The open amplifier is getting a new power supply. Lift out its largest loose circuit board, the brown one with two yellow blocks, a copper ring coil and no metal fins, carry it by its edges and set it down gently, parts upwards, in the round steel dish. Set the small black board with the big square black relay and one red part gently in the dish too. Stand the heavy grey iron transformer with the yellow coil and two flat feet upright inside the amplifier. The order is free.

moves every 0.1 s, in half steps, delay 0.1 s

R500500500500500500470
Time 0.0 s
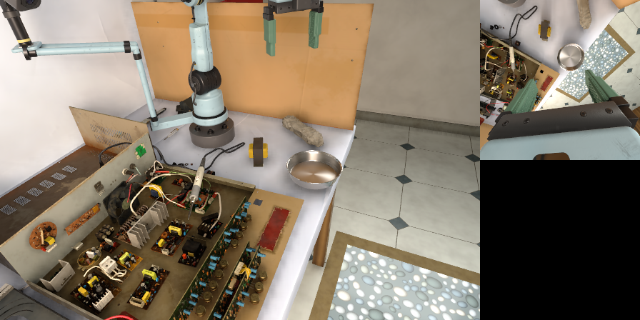C536 R524550422500600500595500532094

R493506493500502500500
R479516484500506500500
R461530469500510500500
R447542455500514500500
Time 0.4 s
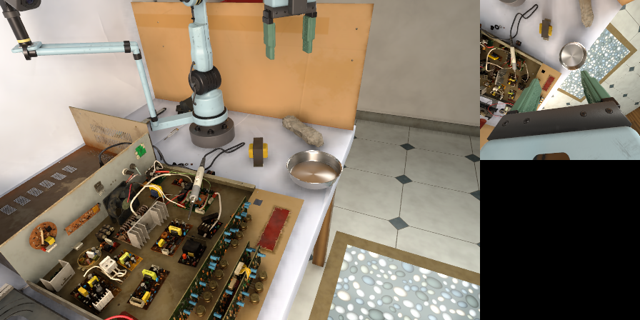C536 R521552420500600500596500529072

R435548447500518500500
R430552444500518500500
R428554442500518502500
R428552442500520502500
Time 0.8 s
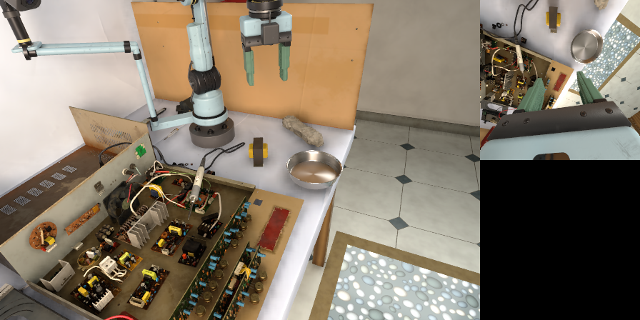C536 R507563408501600500599499517064

R428554440498520500500
R430554442498518500500
R430552442500518502500
R430552442500520502500
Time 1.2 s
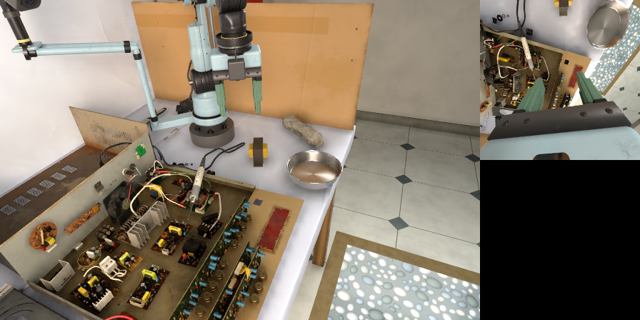C536 R491575395500600500600500502064

R430552442498518500500
R430554442498518500500
R430554442500520500500
R430552442500520502500
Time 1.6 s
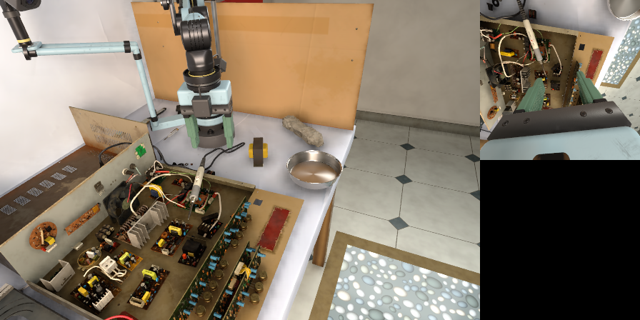C536 R476587383500600500599500488064

R428554442500518502500
R428554440498518500500
R432554442498518500500
R432558444500520502500
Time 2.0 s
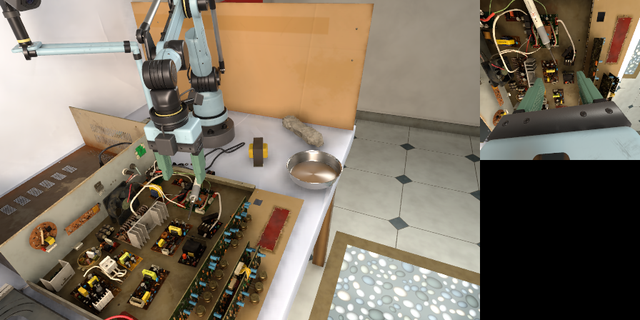C536 R460598370500600500597500474064

R442568454500516502500
R454580464498512500500
R473576477
R488560490
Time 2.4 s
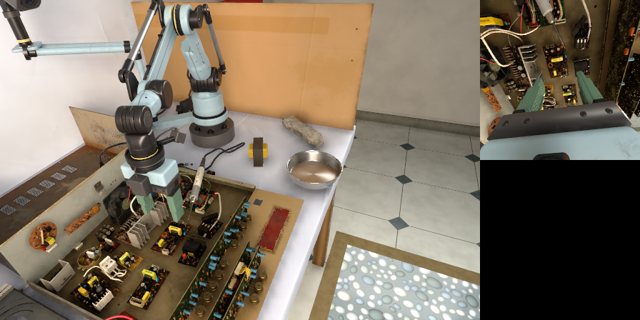C536 R449614361500600500593500464064

R497538496
R500518498
R500506500
hold
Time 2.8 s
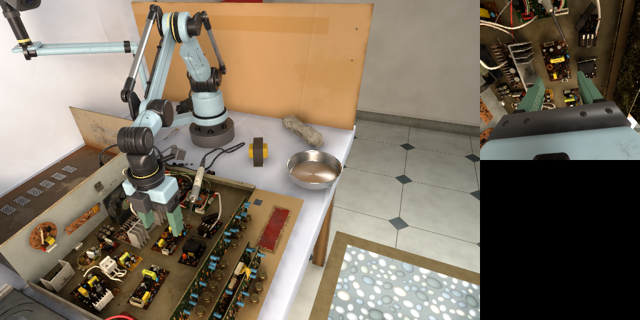C536 R448621360500600500593500464064

hold
R500504500
R498518502500502500500
R499536504
R498548502
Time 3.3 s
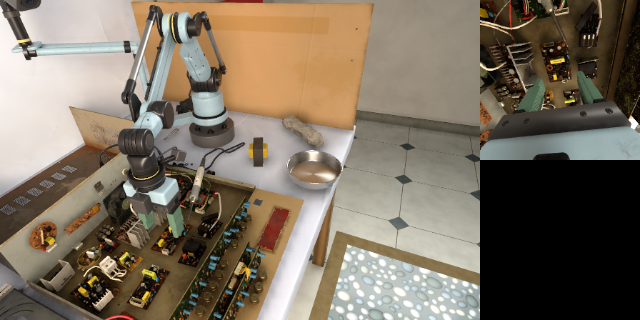C536 R448623360500600500593500463064

R498554500
R500544500
R500528500
R500514500
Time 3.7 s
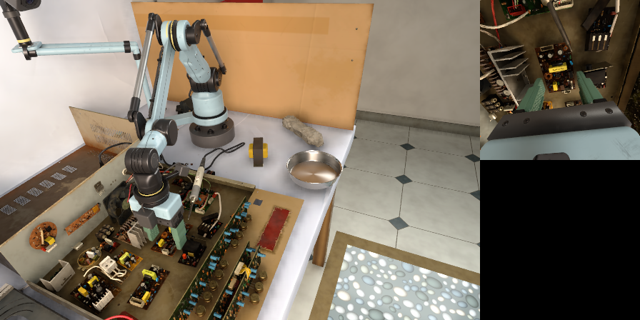C536 R448634361500600500593500463064

R500504500
hold
R500498500500500500493
R500500500
R500502500
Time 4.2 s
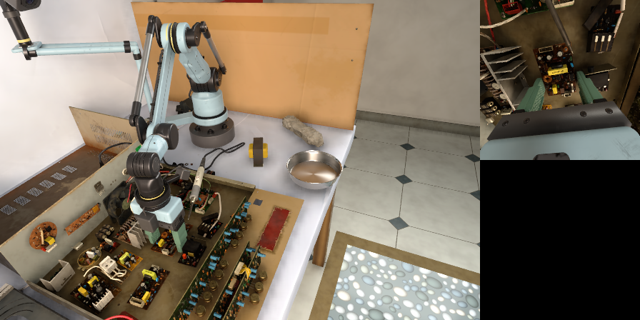C536 R448635361500600500593500463064

hold
hold
R500500500500500500493
hold
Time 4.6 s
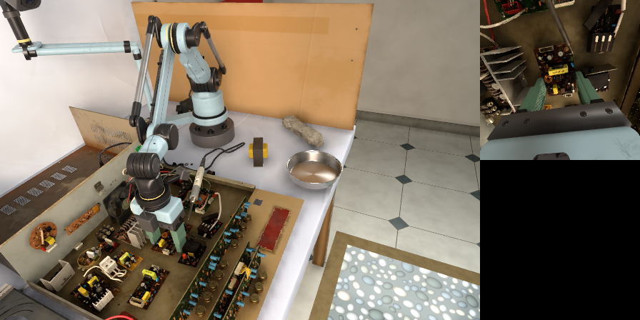C536 R448635361500600500593500463059

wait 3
R497492494
R495482487
R493472483
R493462485
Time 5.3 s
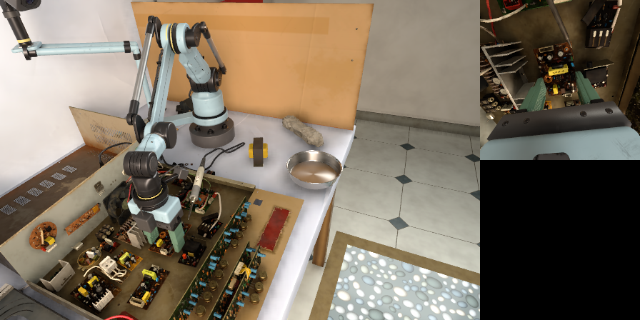C536 R447633359500600500593500463059

R496452491
R499448496
R500456500
R500470500
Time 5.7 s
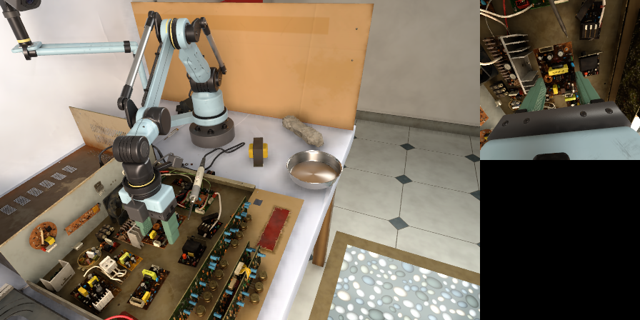C536 R446623357500600500593500463059

R500484500
hold
hold
hold
R512486508
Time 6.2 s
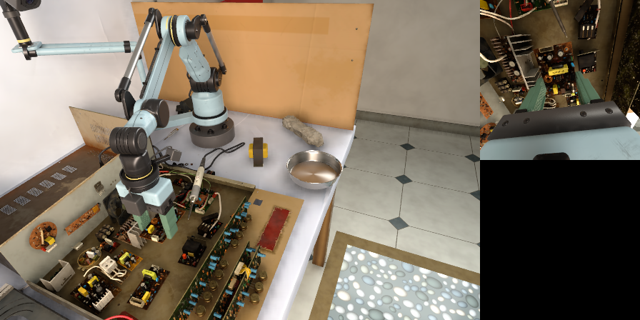C536 R446620357500600500593500463059

R528472517
R551462531
R569462542
R583472549
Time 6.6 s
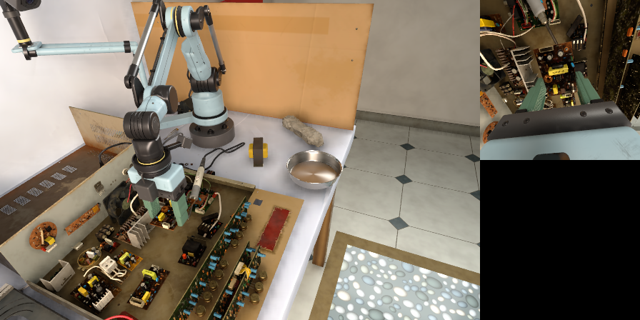C536 R454613362500600500593500463059

R590486554
R592496556
R592500556
R594500557
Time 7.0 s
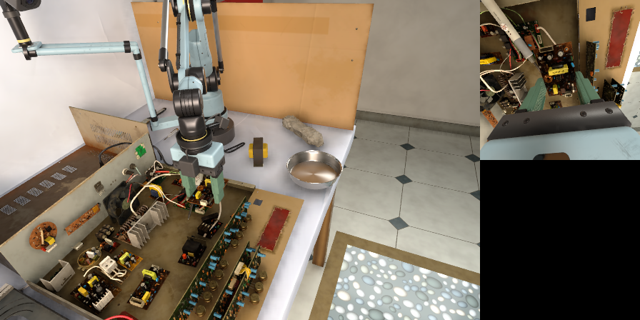C536 R474611374499600499593500463059

R592500556
R592500556
R592500556
R592500556
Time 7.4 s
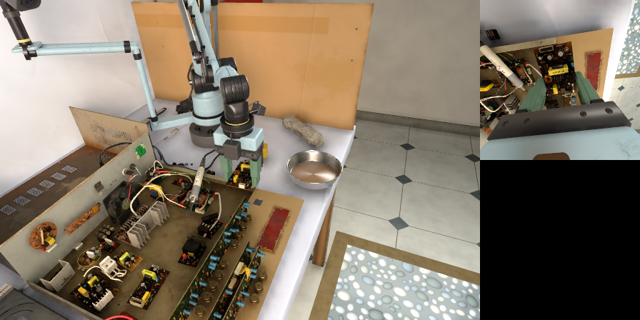C536 R494611386499600499593500463059

R592498556
R592498556
R592500556
R592502556
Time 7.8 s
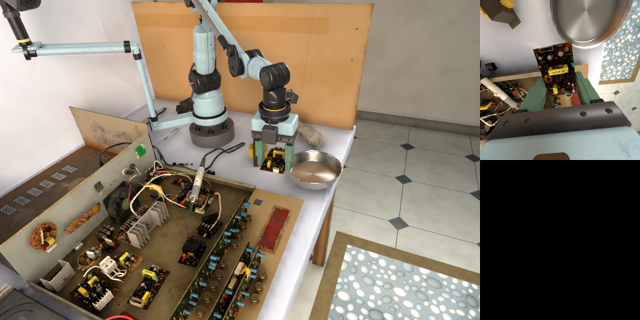C536 R514611398499600499593500463059

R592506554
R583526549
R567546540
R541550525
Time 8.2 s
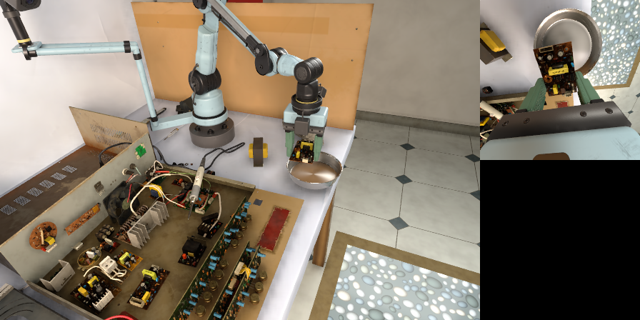C536 R532615410499600500593500463059

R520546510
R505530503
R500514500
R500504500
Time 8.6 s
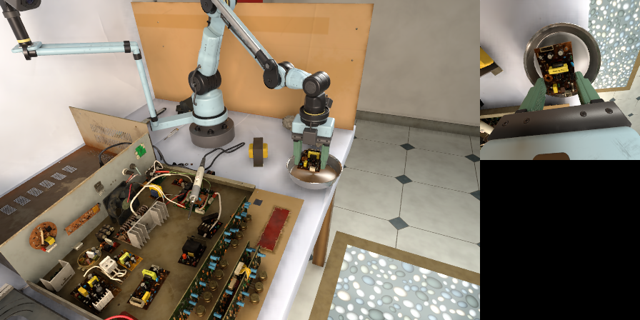C536 R537623412500600500593500463052

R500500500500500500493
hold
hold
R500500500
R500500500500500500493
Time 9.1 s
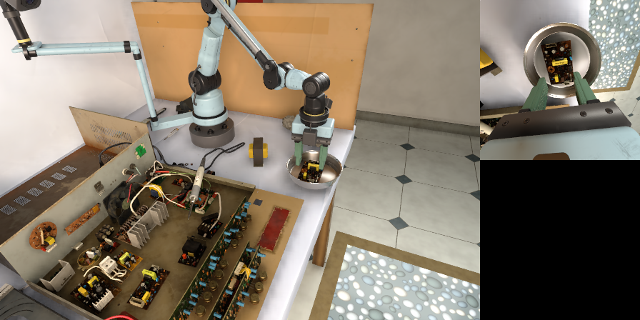C536 R537623412500600500593500463046

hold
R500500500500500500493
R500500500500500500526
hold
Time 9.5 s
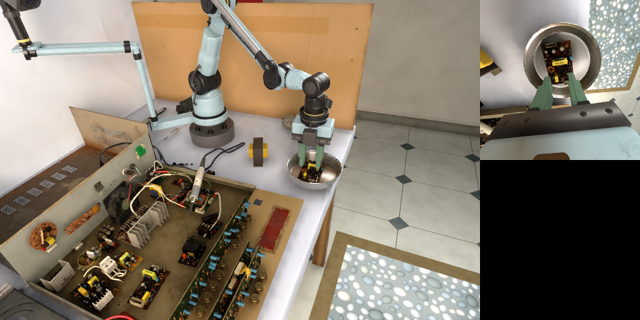C536 R537623412500600500593500463032

hold
hold
hold
hold
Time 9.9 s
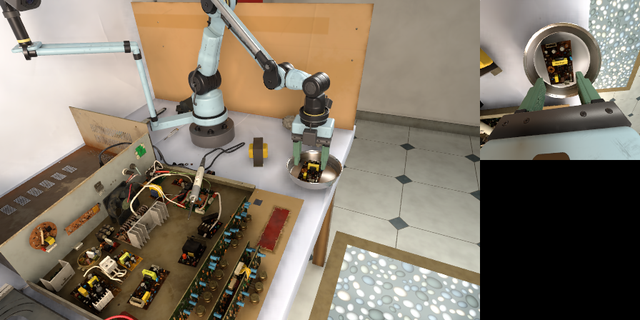C536 R537623412500600500593500463065

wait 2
R502514500500502500500
R504528499500504500500
R502538500500504500500
R500540500
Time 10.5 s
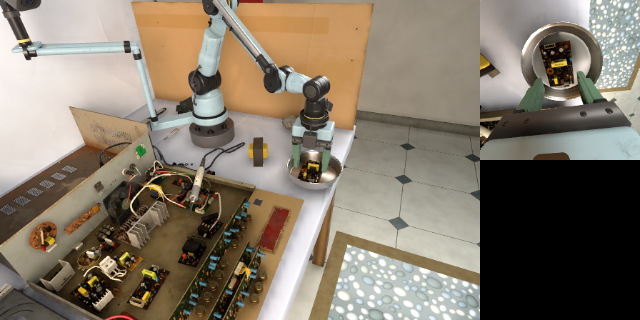C536 R537626412500600500592500462065

R500532500
R500520500
R500510500
hold
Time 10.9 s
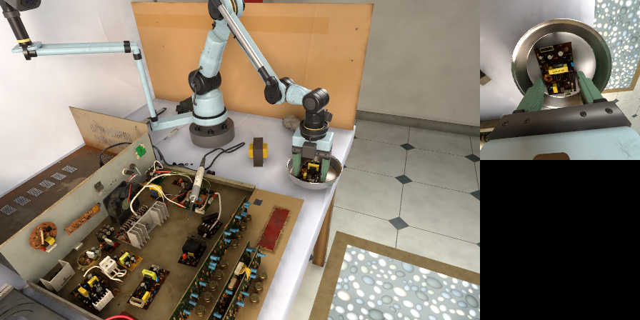C536 R537633412500600500592500461065

hold
R500500500500500500493
hold
hold
R500502500500500500493
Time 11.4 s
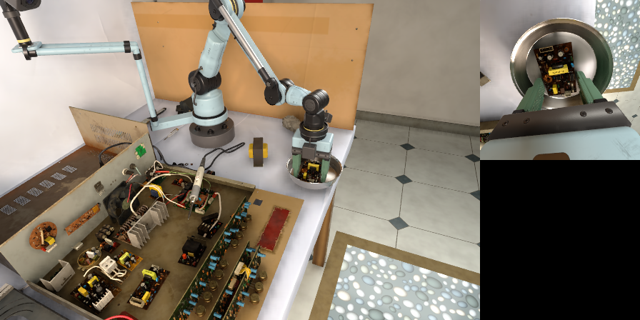C536 R537633412500600500592500461061

hold
hold
R500502500500500500493
R500502500500500500504
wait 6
R500494500
R500488500
R500486500
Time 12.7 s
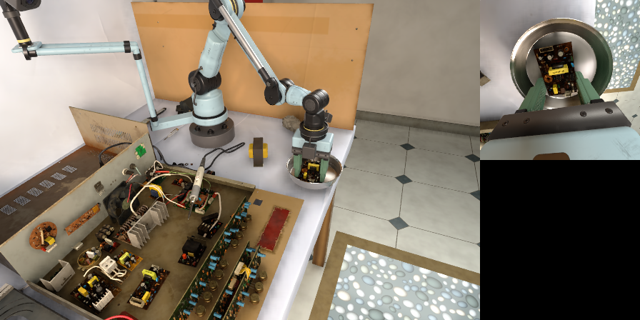C536 R537633412500600500592500461059

R500488500
R500492500
hold
hold
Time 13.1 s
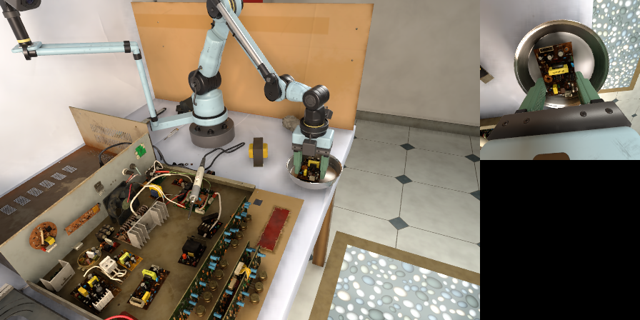C536 R537631412500600500592500461059

hold
R498506500500498500500
R496514501500496500500
R498514500500496500500
R500510500500498500510
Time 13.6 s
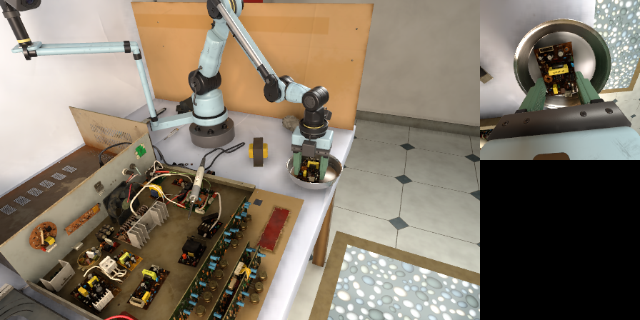C536 R537632412500600500593500462059

R500506500500500500506
hold
hold
hold
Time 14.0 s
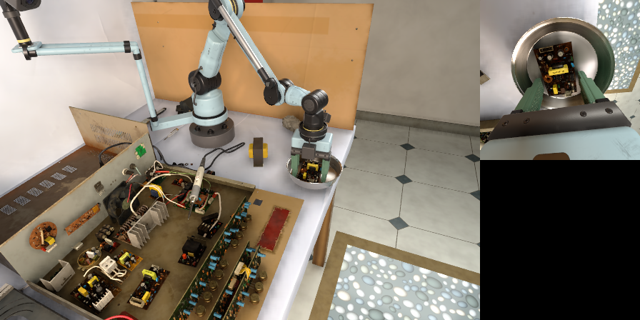C536 R537633412500600500593500463069

hold
hold
hold
R500480500
R498456498
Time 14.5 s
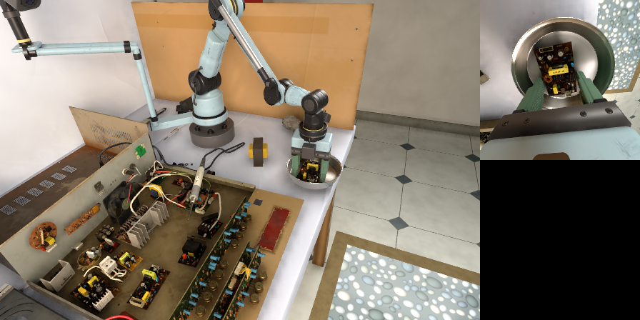C536 R537633412500600500593500463065

R491432494
R481418483500498500493
R459424467
R438438451
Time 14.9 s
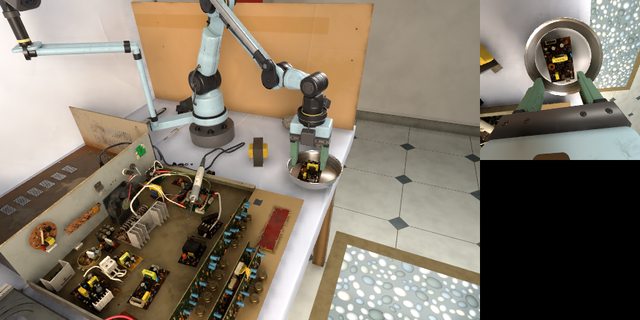C536 R535620410500600500593500463065

R423462439
R416484433500498500493
R414496431
R414498431500498502493
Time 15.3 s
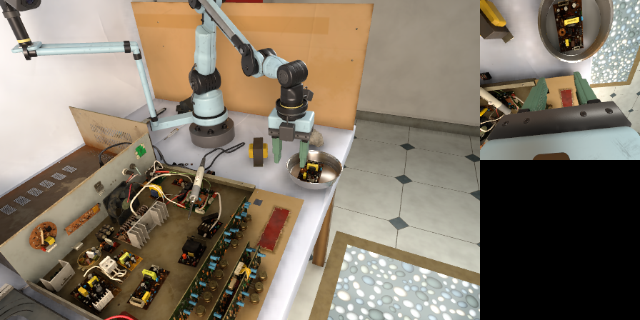C536 R519611398501600500593500464053

R414500431
R414502431
R414500431498498500500
R414500431
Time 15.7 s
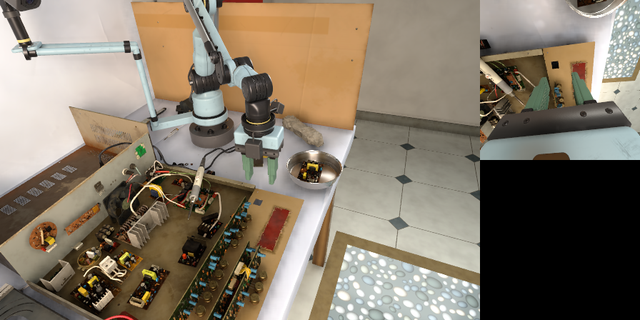C536 R500611383500600501594500465046

R414500431
R414500431
R416500431500498500500
R416504433
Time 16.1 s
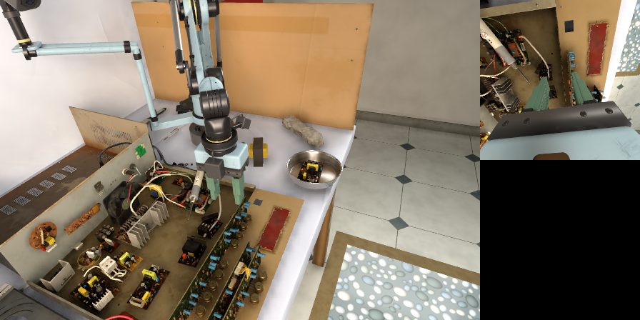C536 R481611368500600500594500466046

R423522439
R437540449498498502500
R461546469
R483542487
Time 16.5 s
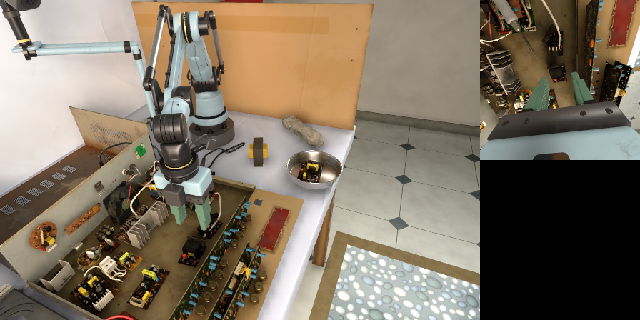C536 R464616354500600500595500468046

R495526497
R498510498
R500504500
hold
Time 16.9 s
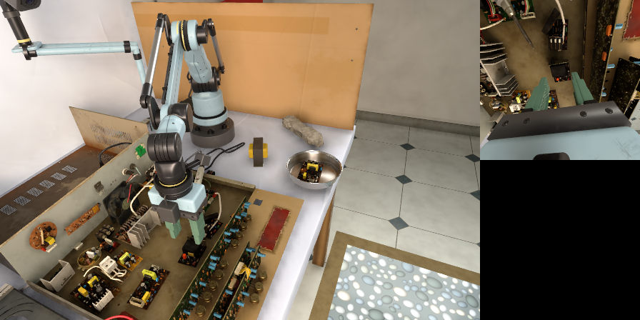C536 R462621353500600500595500468046

hold
hold
R498514502
R496528503
R496538503
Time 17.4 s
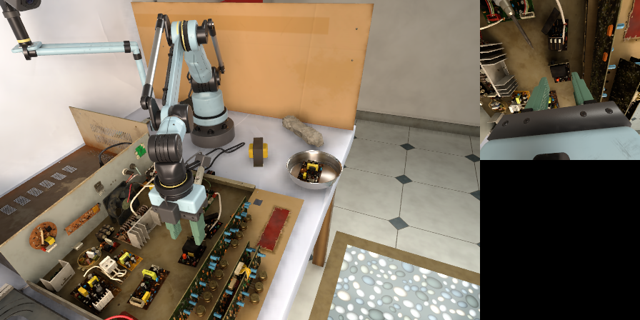C536 R462623353500600500595500468046

R498540500
R500532500
R500522500
hold
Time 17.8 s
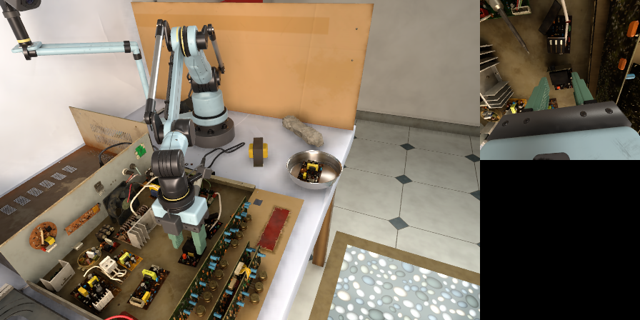C536 R462630353500600500595500468046

hold
R500500500500500500493
hold
R500502500
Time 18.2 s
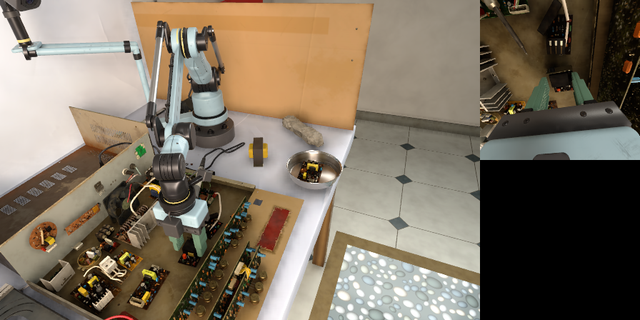C536 R462632354500600500595500468046

R500502500500500500493
R500500500500500500493
R500500500500500500493
hold
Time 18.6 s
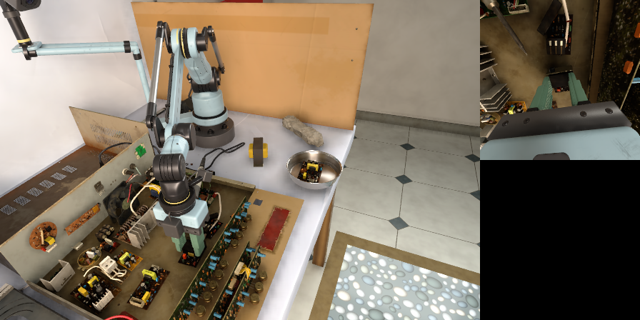C536 R462632354500600500595500468034

R500500500500500500493
R500500500500500500504
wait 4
R500482500
R500464500
R500446500
R500436500
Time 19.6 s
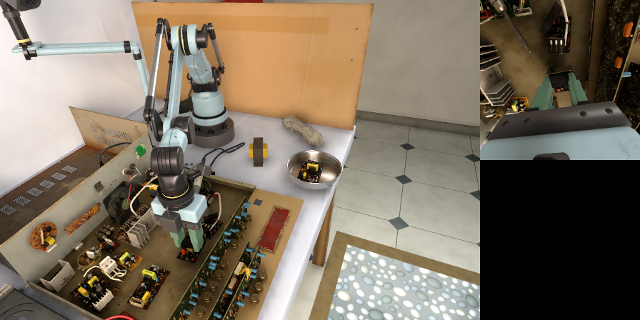C536 R462625353500600500595500468033

R500444500
R500464500
R500482500
hold
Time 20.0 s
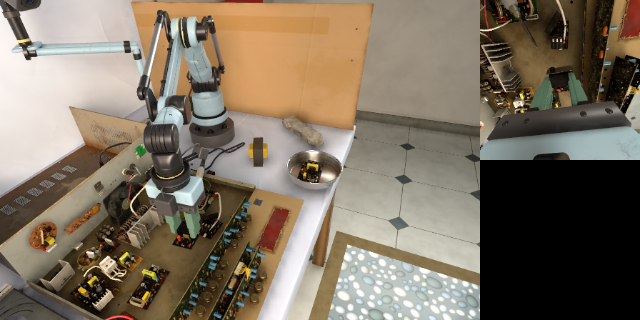C536 R462617353500600500595500468033

hold
hold
R512486508500502502500
R526472518501502504500
R547462532503500506500
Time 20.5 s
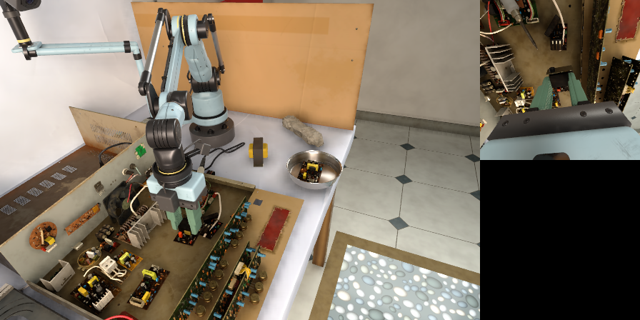C536 R464614355499600500594501467033

R565462545503500507500
R580472554504502509500
R587486559504502511500
R589496560504502511500
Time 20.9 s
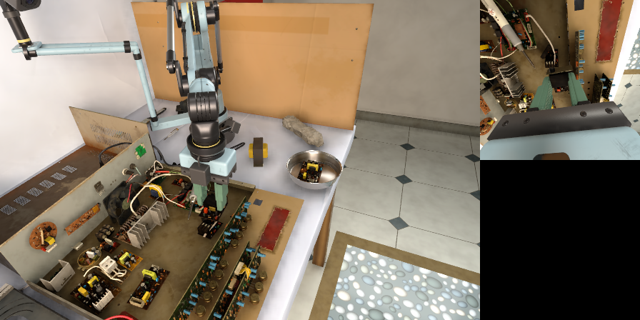C536 R478608365492600502594508466033

R587500561504502509500
R587500561506500509500
R588500559506500509500
R591498560504502509500
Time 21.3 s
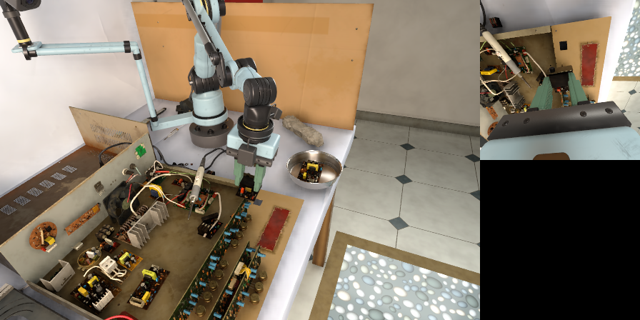C536 R498607378484599506593517466033

R587498561504502509500
R587500561506502509500
R589500560506502509500
R588500559504502509500
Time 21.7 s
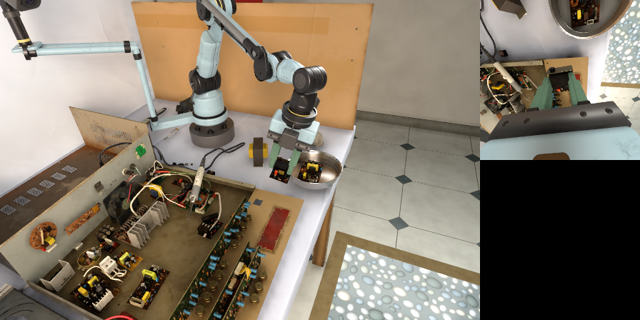C536 R517607391477597509590525465033

R588500559504500509500
R589500560504500509500
R587504559503502507500
R580520554503502506500
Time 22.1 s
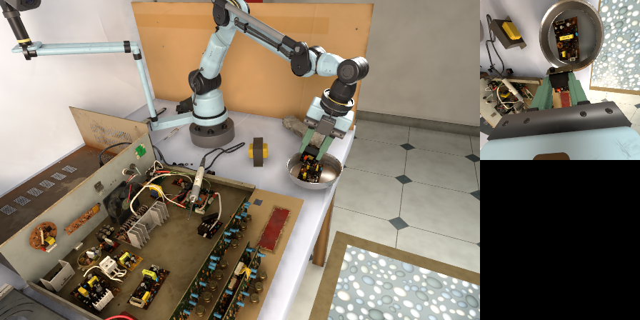C536 R536607404469595511588533465033

R566538547503502506500
R540544527
R518542511
R504526501
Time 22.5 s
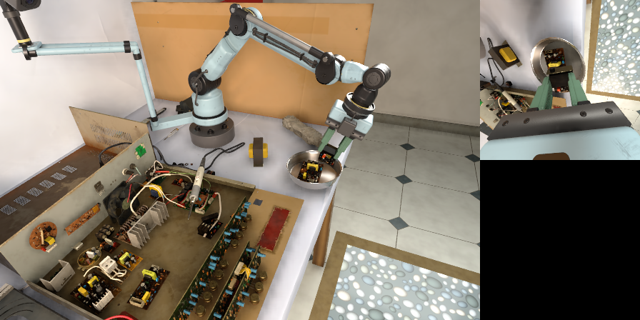C536 R548615412466593513586536465033

R500510500
R500504500
hold
hold
